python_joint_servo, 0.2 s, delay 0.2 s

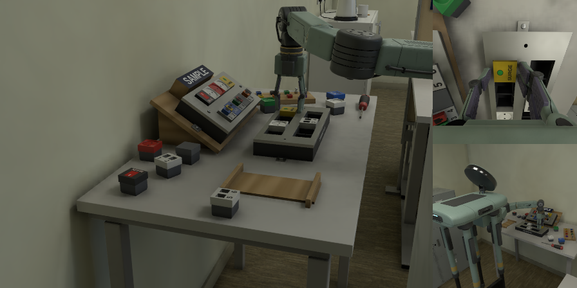R joints -30 96 85 94 84 95 27, 737 -165 65, 0 0 -100, -100 4 0, 54. Torso joints 619. Base. Camera 528 1223 464, 28 -89 -35, -96 -29 -1
arm.servo_j([-0.517, 1.670, 1.477, 1.646, 1.467, 1.653, 0.470])
arm.gripper.move(0.054)
torso.move(0.619)
base.move(0.000, 0.000, 0.000)

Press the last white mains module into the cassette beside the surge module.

arm.servo_j([-0.507, 1.691, 1.459, 1.643, 1.444, 1.670, 0.433])
arm.gripper.move(0.060)
